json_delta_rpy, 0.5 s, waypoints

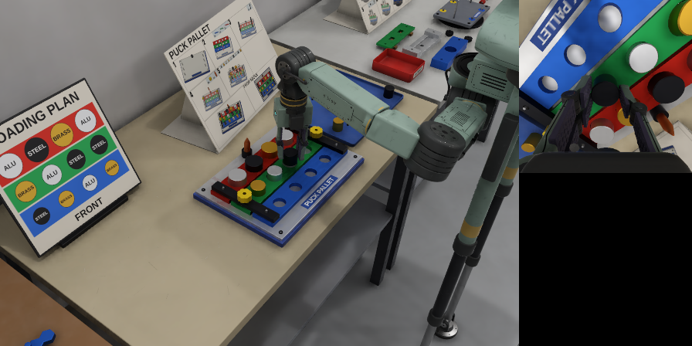R 544 312 78, 0 0 -100, 68 73 0, 37. Base. Camera -58 1260 985, 45 -61 -66, -80 -60 1

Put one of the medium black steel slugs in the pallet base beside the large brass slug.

{"arm": {"position": {"x": 0.4, "y": -0.6, "z": -10.3}, "rotation": {"roll": -0.2, "pitch": 0.0, "yaw": -0.6}, "grip": 0.23}, "base": {"forward": -0.2, "left": 0.2, "turn_left": 0.0}}
